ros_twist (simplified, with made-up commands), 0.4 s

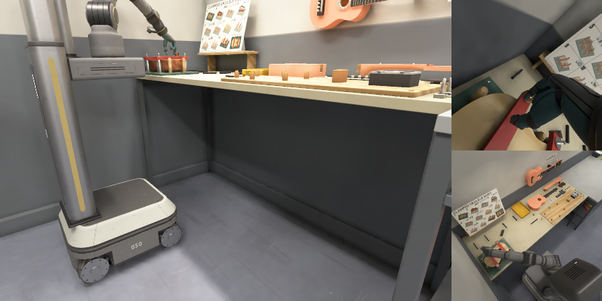R 524 340 920, 0 0 -100, 100 9 0, 24, tips 13 13 105, 12 62 105, 5 37 63. Base. Camera -286 -1228 877, 58 74 -32, 78 -62 -1

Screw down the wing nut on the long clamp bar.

twist: {linear: {x: 0.056, y: -0.042, z: 0.000}, angular: {x: 0.00, y: 0.00, z: 0.00}}
gripper: {position: 0.025}
thumb: {thumb_x: 0.000, thumb_y: 0.000, thumb_z: 0.000}
index: {index_x: 0.003, index_y: 0.004, index_z: 0.001}
middle: {middle_x: 0.000, middle_y: 0.000, middle_z: 0.000}
cmd_vel: {linear: {x: 0.000, y: 0.000}, angular: {z: 0.000}}
